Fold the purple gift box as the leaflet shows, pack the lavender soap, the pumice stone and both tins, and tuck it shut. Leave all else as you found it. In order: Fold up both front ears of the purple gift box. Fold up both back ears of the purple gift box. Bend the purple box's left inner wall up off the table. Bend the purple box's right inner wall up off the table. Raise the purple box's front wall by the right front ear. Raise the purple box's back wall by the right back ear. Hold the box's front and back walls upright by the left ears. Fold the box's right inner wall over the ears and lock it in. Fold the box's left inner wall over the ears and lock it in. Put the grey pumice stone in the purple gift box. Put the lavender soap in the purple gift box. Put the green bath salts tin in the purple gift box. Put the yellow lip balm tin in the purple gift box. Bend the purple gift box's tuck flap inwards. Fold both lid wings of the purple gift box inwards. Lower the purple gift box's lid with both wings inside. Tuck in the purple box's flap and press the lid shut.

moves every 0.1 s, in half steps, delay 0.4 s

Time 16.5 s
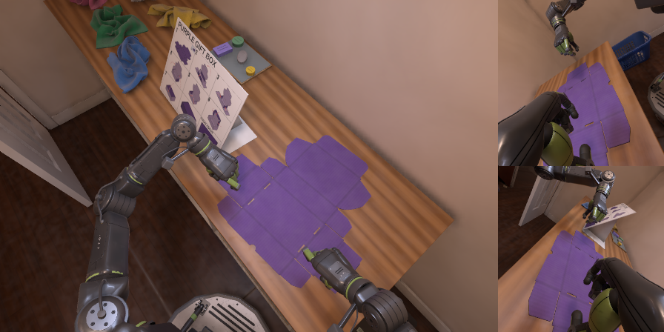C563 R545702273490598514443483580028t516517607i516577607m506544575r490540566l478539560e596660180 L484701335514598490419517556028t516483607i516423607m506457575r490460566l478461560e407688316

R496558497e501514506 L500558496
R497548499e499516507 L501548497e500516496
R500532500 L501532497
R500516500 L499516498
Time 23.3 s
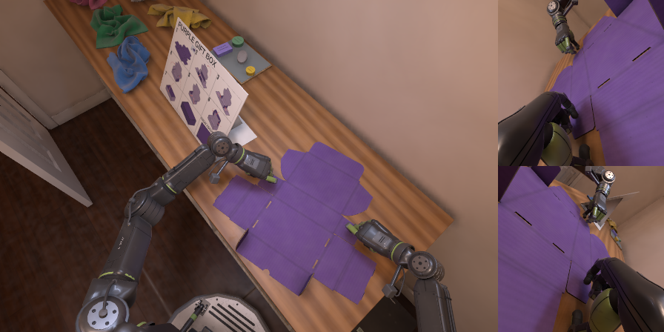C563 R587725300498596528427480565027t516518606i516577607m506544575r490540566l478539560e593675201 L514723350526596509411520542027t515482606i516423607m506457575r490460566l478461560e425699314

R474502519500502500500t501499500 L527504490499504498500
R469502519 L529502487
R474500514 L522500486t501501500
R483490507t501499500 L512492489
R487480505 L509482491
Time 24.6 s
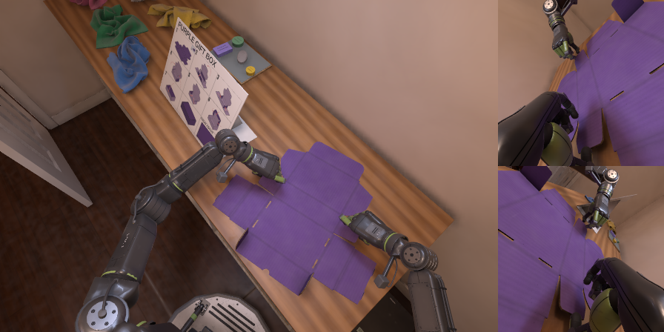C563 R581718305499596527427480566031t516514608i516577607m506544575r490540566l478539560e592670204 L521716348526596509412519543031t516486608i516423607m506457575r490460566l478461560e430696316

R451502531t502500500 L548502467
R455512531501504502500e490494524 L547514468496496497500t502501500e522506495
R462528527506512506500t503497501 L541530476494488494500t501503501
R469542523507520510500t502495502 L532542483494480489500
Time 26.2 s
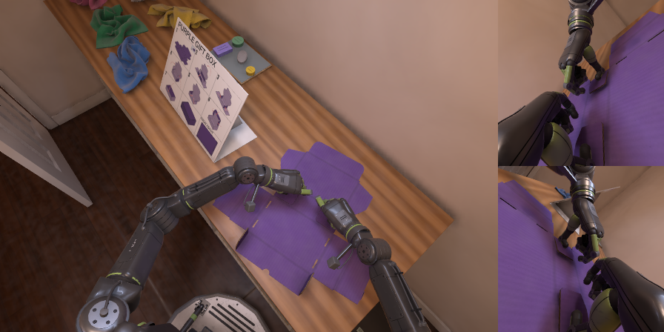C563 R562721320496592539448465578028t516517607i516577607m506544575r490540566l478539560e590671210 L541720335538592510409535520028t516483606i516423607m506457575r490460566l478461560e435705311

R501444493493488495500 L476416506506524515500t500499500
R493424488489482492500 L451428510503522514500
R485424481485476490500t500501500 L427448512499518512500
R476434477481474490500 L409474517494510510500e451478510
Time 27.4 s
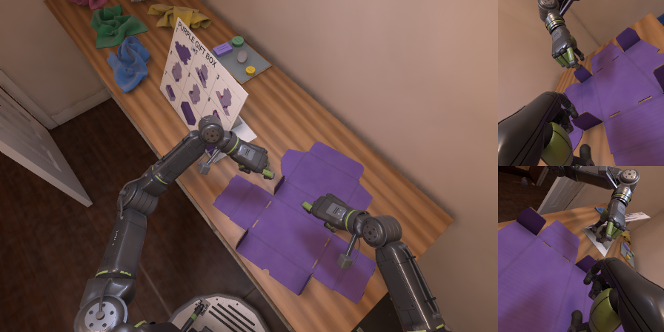C563 R547701305499600509421494561028t516517607i516577607m506544575r490540566l478539560e587654215 L504699343521598500410519540028t516483607i516423607m506457575r490460566l478461560e419689318

R499590498500498500500 L462570480495500503500
R501568497 L484574483
R501540497 L497570490
R502528499 L500554496
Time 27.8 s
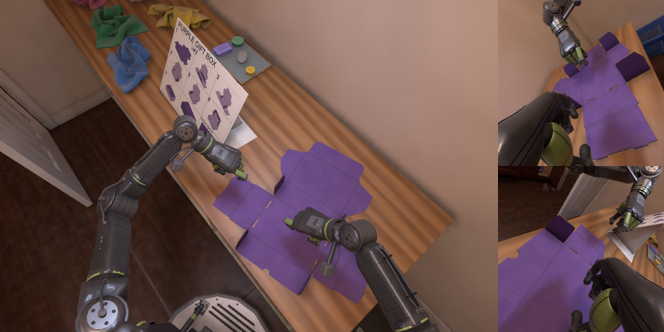C563 R540713299500600500418500557028t516517607i516577607m506544575r490540566l478539560e586656217 L487705343517598495410518540028t516483607i516423607m506457575r490460566l478461560e408691315

R502530499 L501536497
R501532497 L503518501
L503510501
hold
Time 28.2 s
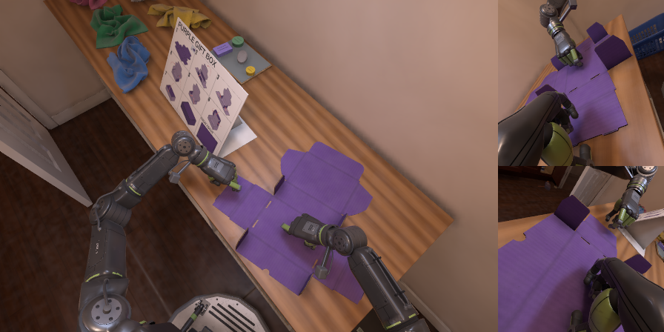C563 R540725299500600501417500556027t516518606i516577607m506544575r490540566l478539560e586664218 L484722340516598493410518540028t516483607i516423607m506457575r490460566l478461560e401699310

Ri500499501
Ri500499502 L504510500
Rt500498501 L512506498498502501500e504496503
L521502493t501501500
L522502490
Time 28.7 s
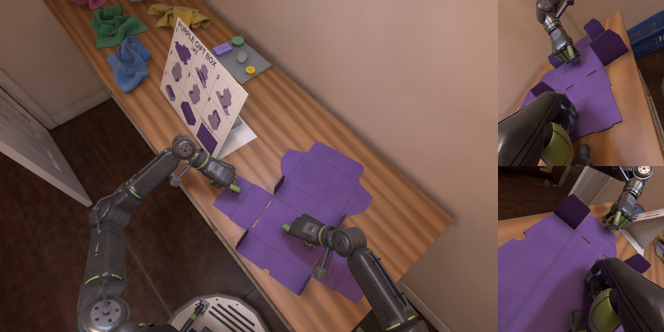C563 R540725299501600501417500557027t516518606i516577607m506544575r490540566l478539560e586664218 L483723340516598494410517540028t516482606i516423607m506457575r490460566l478461560e401699310

R501534497t499499500 L519502490
L516502491
L515500494
Ri499501502 L513496495
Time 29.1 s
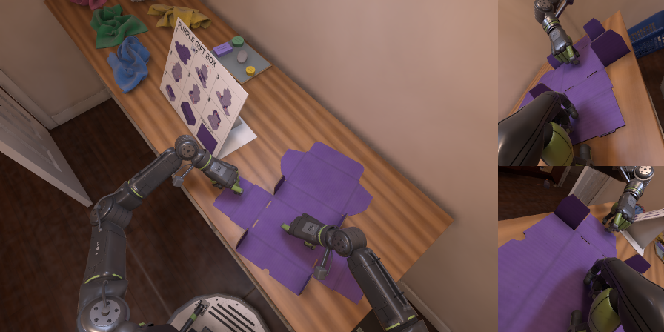C563 R540725299501600501417500556027t517517607i516576607m506544575r490540566l478539560e586664218 L486723339515599493410517541028t516483607i516423607m506457575r490460566l478461560e402698311

L511490494t500498499
L511480494
L513474495t500496498
Ri499502502 L517472493
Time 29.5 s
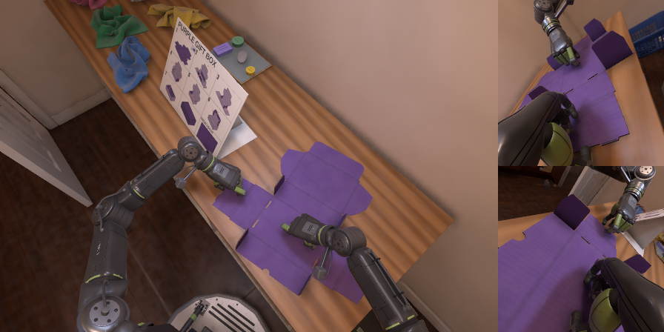C563 R540725299501600501417500556028t516517606i516576607m506544575r490540566l478539560e586664218 L488723338515599493410517541030t516485607i516423607m506457575r490460566l478461560e403699311

L519470490t501495497
L523468488
L521472489499500498500t501494497
Ri499503502 L506492499t500495498
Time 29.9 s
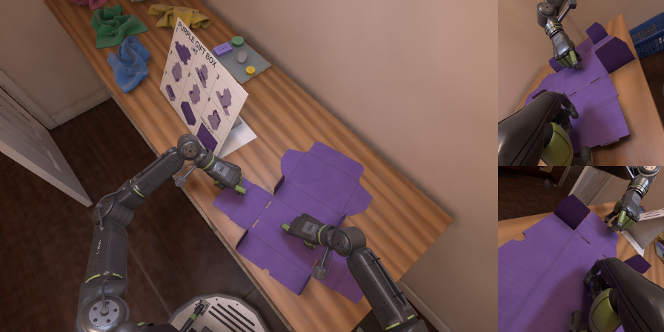C563 R540725299501600501417500556028t516517606i516576607m506544575r490540566l478539560e586664218 L488718337515599493410517541031t516486608i516423607m506457575r490460566l478461560e404697312

L488512511498500496500
L476520519497500495500
Ri499503503 L473520521497500495500
Rt499499501 L483522516498500496500t500502501
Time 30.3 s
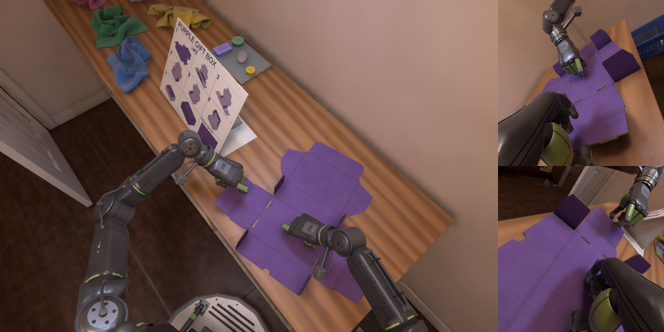C563 R540725299501600501417500557027t516517606i516576607m506544575r490540566l478539560e586664218 L489713336516598493410517541027t517481606i516423607m506457575r490460566l478461560e405696313

L493526508t500503501
L499528503499500498500
L501528502
L505518502
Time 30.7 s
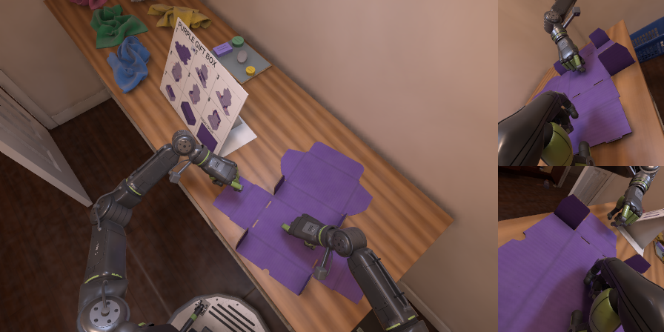C563 R540725299501600502417500557027t516517606i516576607m506544575r490540566l478539560e586664218 L485718340520598492411521541025t516480605i516423607m506457575r490460566l478461560e402697311

L510506497
L516502491
L523502488500500504500
L525502487
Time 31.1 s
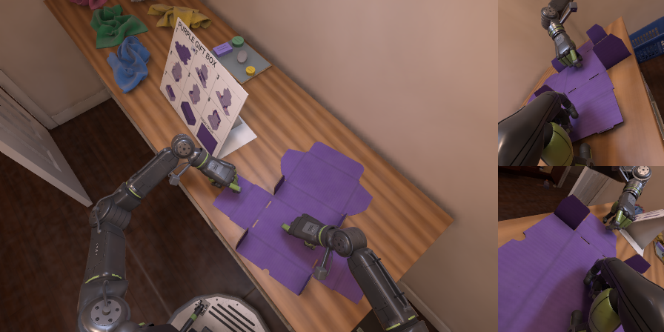C563 R540725299500600502417499556027t516517607i516576607m506544575r490540566l478539560e586664218 L485723340521597491411522540027t517482606i516423607m506457575r490460566l478461560e401700310

Ri499504503 L523500488502500504500
L525500487502500504500
Rt498500500 L525498487502500504500
L526486486t500496499
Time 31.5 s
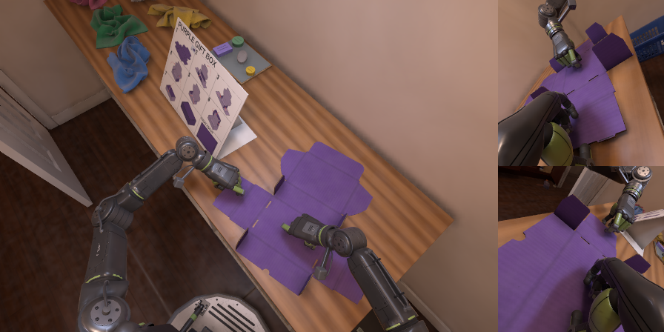C563 R540725299501600502417500556027t516517607i516576607m506544575r490540566l478539560e586664218 L488723338518598492411520540029t516484607i516423607m506457575r490460566l478461560e403700310

L529472482t500494498
Ri499506503 L534460479t501492497
L539452475t501491496
Ri499507503 L546450471497502499500t502490495
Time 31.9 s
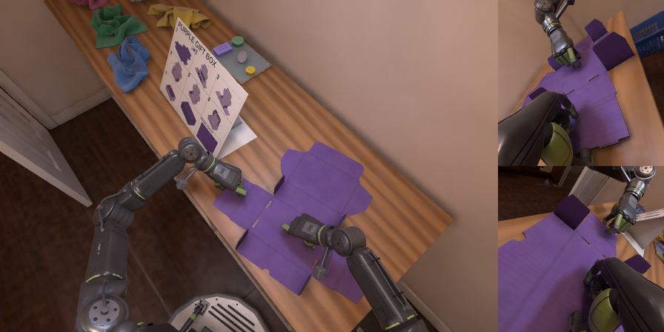C563 R539725299501600501417500556028t516517607i516575607m506544575r490540566l478539560e586664218 L488722337516599494410517540033t516487608i516423607m506457575r490460566l478461560e404700311

Rt501500501i498508503 L547452470t502491496e528482514
L547456470
Rt502499501i498508503 L545454474
R500532496496500500500t502498501 L545456474t500501500
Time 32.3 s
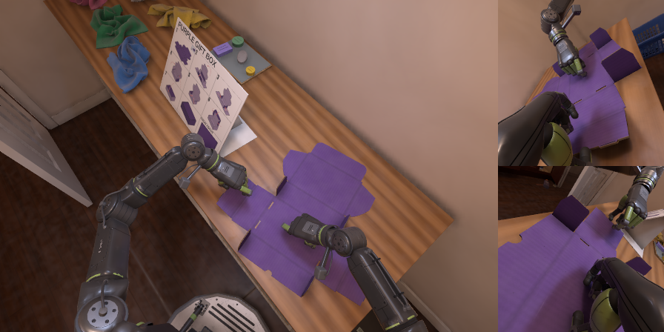C563 R540725299501600502417499556026t514518606i516575607m506544575r490540566l478539560e587664218 L494711333516599494410517540028t516483606i516423607m506457575r490460566l478461560e408696314

Rt502497501e497506504 L549460469e522492504
L554468464t499503501e545486508
Rt503497501i498508504 L556474465
Rt504497501 L547476470t500503501
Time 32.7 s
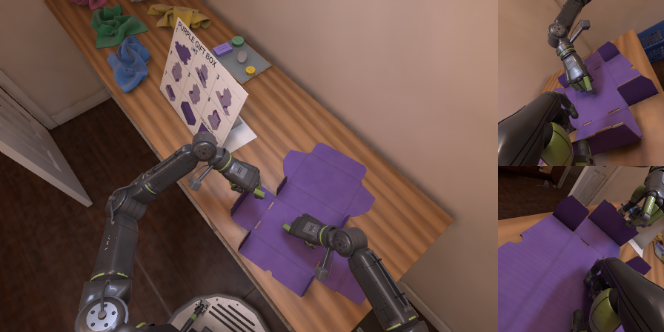C563 R540726299500600502418499557026t514519606i516576607m506544575r490540566l478539560e587664218 L504701327516598493410517541023t517478604i516423607m506457575r490460566l478461560e416692316

L534470479t500503501
Rt504496501 L511454494
Rt505496501 L491444509t499502500
Ri498509504 L488462511
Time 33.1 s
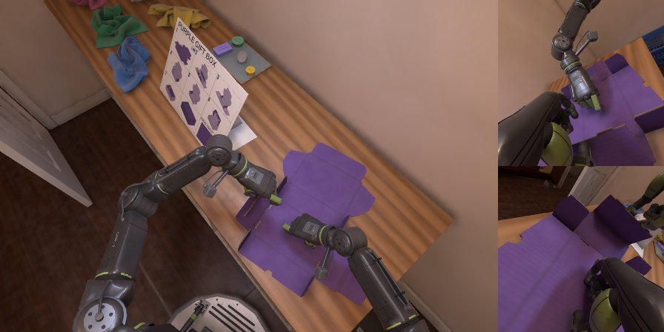C563 R540725299500600502417499556026t514518606i516576607m506544575r490540566l478539560e586663218 L515695319516599493410517541026t516481606i516423607m506457575r490460566l478461560e425690318

L494488506t499500500
Rt505496501
Lt501500500
hold
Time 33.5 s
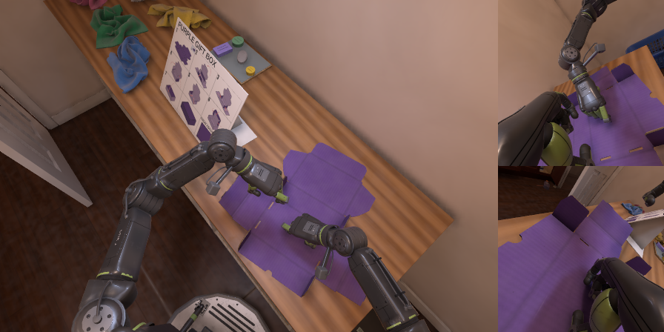C563 R540725299500600502417499556027t515518606i516576607m506544575r490540566l478539560e586663218 L515685319516598493410517541028t516483607i516423607m506457575r490460566l478461560e428685319

Rt505496501
L501500502
hold
L501500502
Rt505496501
Ri498509504
Rt506495501
R501510493
R502466492
R505424493t503497501
R511392494t497505500i501494498m500500499l501500499e501450486
R524400481503502501500t496513498i503483494m500500497r500500498l501500497e507454471 L514508484502504504500
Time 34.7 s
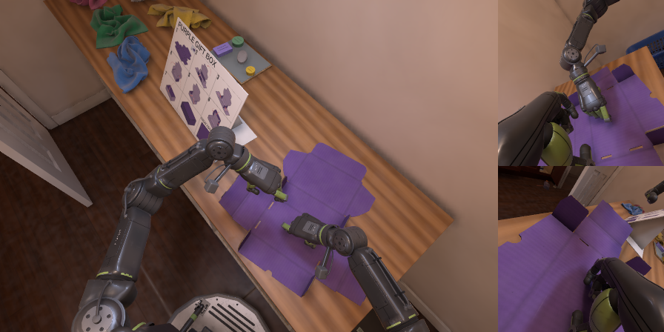C563 R540725299500600502417499556027t515518606i516576607m506544575r490540566l478539560e586663218 L515685319516598493410517541028t516483607i516423607m506457575r490460566l478461560e428685319

R548418467505506504500t497520495i504476491r500500497e518472449 L545532462507514512500
R572450452504508507500t499518495i503482492m500500497r500500497e526494434 L566554446509520518500
R586478445504508507500t499492501i499508502m500500502r500500502l500500502e528508421 L570564444511520517500
R590494440506508508500m500500502r500500502l500500502 L555576455509516513500
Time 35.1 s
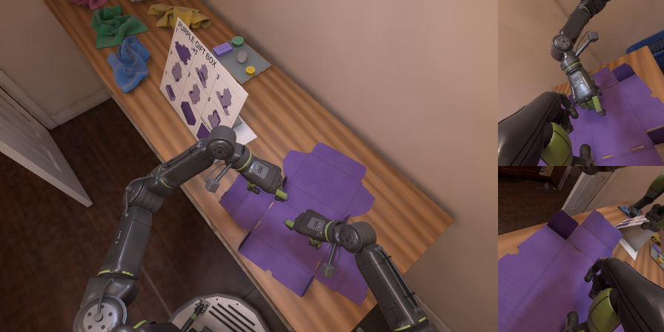C563 R542712298500600500417500556035t520514608i515584611m506544575r490540566l478539560e587657216 L515686320516598493410517541028t516483607i516423607m506457575r490460566l478461560e428685319

R588498439506510508500r500500502 L532588471506510508500
R586500440506510508500m500500501r500500501l500500501 L513598486503504505500
R586498440506510506500e509514427 L503602496501502502500
R587508442506510506500 L497588499
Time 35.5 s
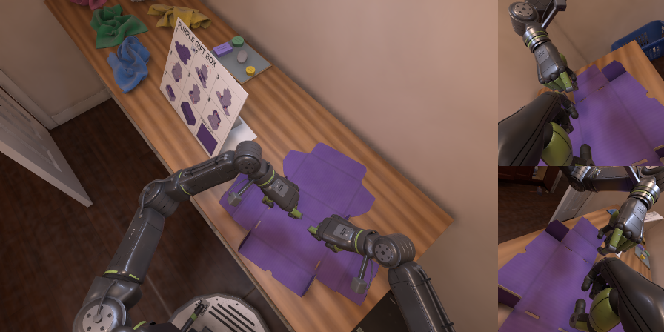C563 R556700290496600504421495561007t517531604i518563603m506544571r490540563l479539557e592654202 L527696310505600497415505552028t516483607i516423607m506457575r490460566l478461560e441685317

R583520444506508506500 L496558500
R567546455503506505500 L498534501
R540570474 L498530501
R519586490 L498536501t499500500
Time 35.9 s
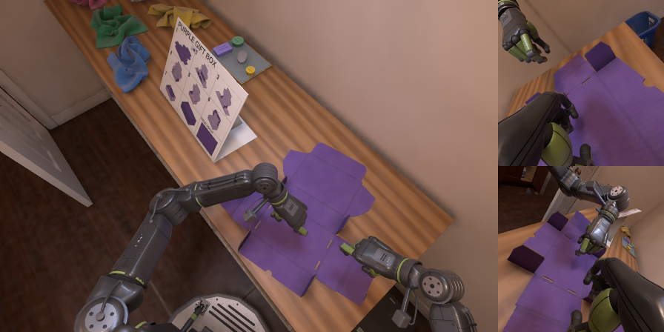C563 R575700277491599509426487566028t516517607i516577608m506543574r490540566l479539560e595659184 L532717307499600500417500556028t516483607i516423607m506457575r490460566l478461560e444694314

R504584500e501522502
R500570504
R499550507 Li499501502
R500530504
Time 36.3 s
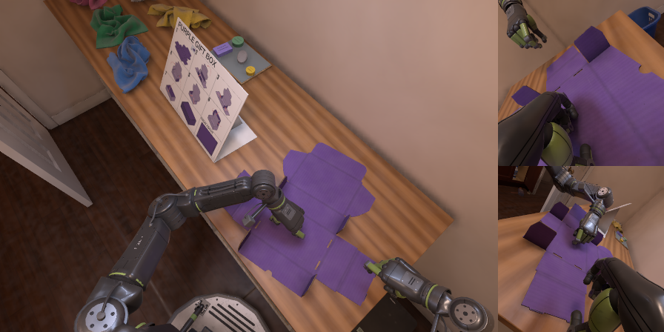C563 R589710267487598513430482569028t516517607i516577608m506543574r490540566l478539560e596665175 L531724307501600501417500556028t517483606i516423607m506457575r490460566l478461560e443698313

Rt499500500 Lt499501501
L500536500
hold
Li500500503
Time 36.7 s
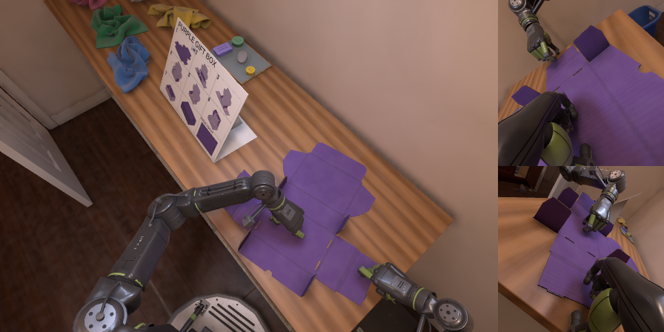C563 R589725267487598513430482569028t516517607i516577608m506543574r490540566l478539560e596670176 L531724307501600501417500556028t517482606i516423606m506457575r490460566l478461560e443698313

R494510506
R482506512
R475504516 Lt498500500
R479502516
R484502513 Li499499502
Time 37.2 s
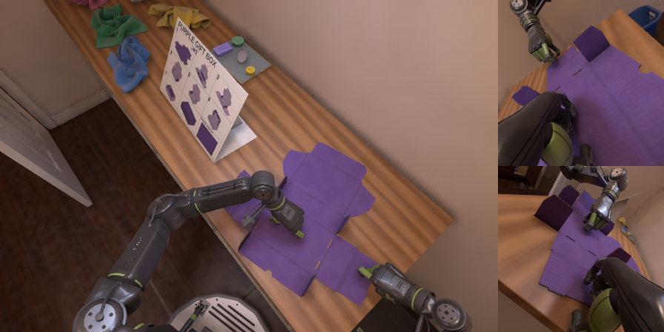C563 R589725267489599513430483569027t516518606i516577608m506543574r490540566l478539560e596670176 L531724307501600501417500556028t516483607i516424607m506457575r490460566l478461560e443698313

R486502512t501500500
R486500512 Li499499503
R488494511t502502499
R489486508
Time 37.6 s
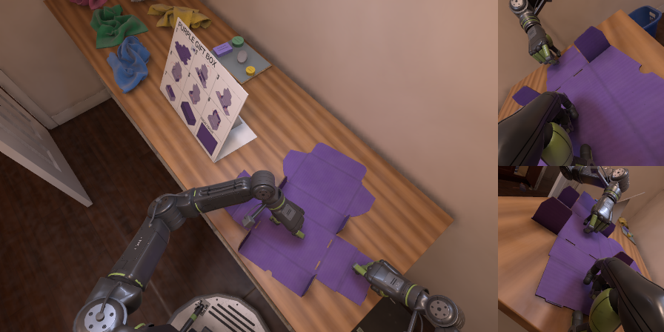C563 R585725269488599512429483569028t515517607i516577608m506543574r490540566l478539560e596670178 L532724307501600501417500556028t517483606i516424607m506457575r490460566l478461560e443698313

R487478509t503504498 Li499498503
R485472510 Li499497503
R483468514t503506497e502484504
R479468516e499482507 Lt498499500
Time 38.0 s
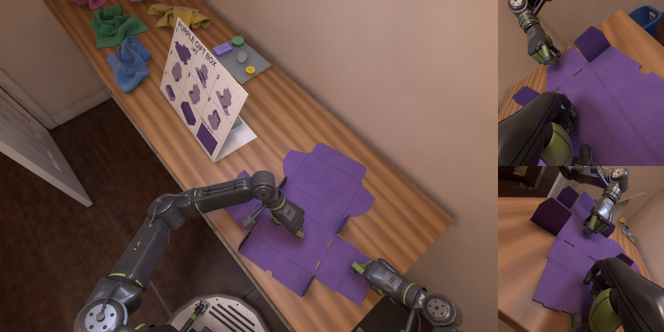C563 R585724270488599512430483569031t515514608i516577608m506543574r490540566l478539560e596670178 L532724306501600501417500556028t516483607i516425607m506457575r490460566l478461560e443698313

R475468518t503507496 Li499496503
R483482511
R501504497502500504500
R518520488503500505500t502503498
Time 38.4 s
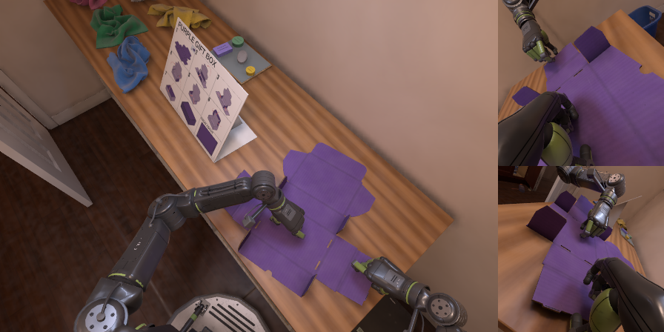C563 R584718270488599513430483569030t516514608i516577608m506543574r490540566l478539560e596667178 L532724306501600501417500556028t516483607i516425607m506457575r490460566l478461560e442698313

R527524483503500505500 Li499496503
R525522487t501500499
R514524492502502504500t499497501 Lt498500501
R506528499t498496502
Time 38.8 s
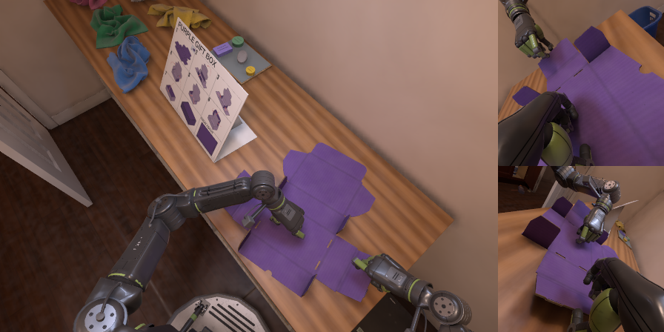C563 R584715270487598514429481568024t517521605i516577608m506543574r490540566l478539560e596667177 L531724307502600501417501556027t516482606i516424607m506457575r490460566l478461560e442698313

R504530503501500502500t498496502 Lt498501501
R500522504
R495510507
R488504511 Li498496504
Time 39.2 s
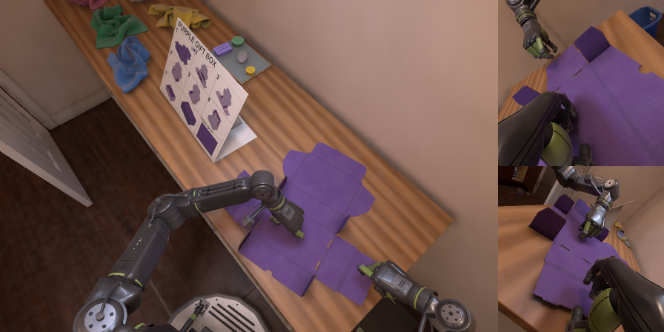C563 R588721268485598515430478568024t518521605i516577608m506543574r490540566l478539560e596670175 L531724307502600501417501556027t516482606i516424607m506457575r490460566l478461560e442698313

R483502516499500498500
R480502518496500497500e501488511
R478502519495500496500 Lt498501501i498495504
R478502519496500497500
